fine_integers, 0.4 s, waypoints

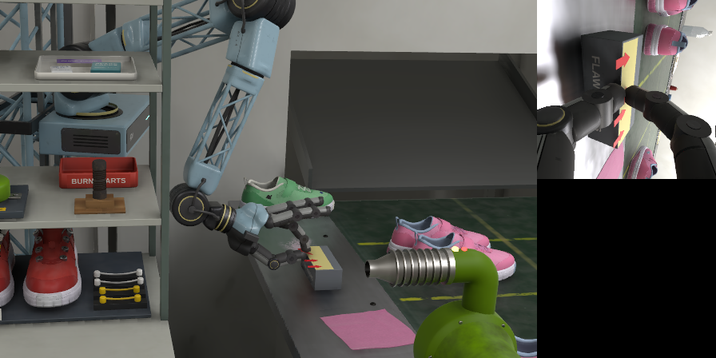R 595 -240 64, 88 24 -40, 39 11 91, 0, tips 0 -12 175, 30 111 168, 0 7 178, -30 109 169. Base. Camera 610 -2107 802, -5 95 -30, 100 6 4
59463,-23998,6409,13301,17388,11294,0,0,-1248,17526,3034,11073,16837,0,669,17777,-3034,10898,16882,0,0,0

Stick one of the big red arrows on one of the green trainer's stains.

59746,-23334,10736,13843,18648,10464,0,0,-1133,17473,3034,10830,16980,0,340,17721,-3034,10561,17054,-4,0,-4
